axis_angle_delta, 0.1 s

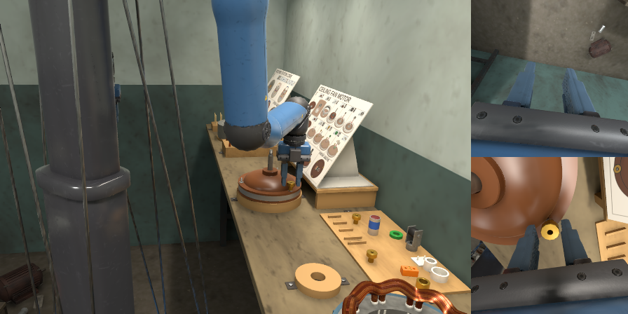R 474 -195 86, -1 0 -100, 52 -86 -1, 33. L 348 458 217, 19 18 -97, -67 74 1, 40. Base. Camera -520 -591 515, 81 49 -32, 52 -85 2

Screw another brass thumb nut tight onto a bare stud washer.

right position: 0.0 0.0 0.9
left position: 0.0 0.0 0.0
base: 0.0 0.0 0.0
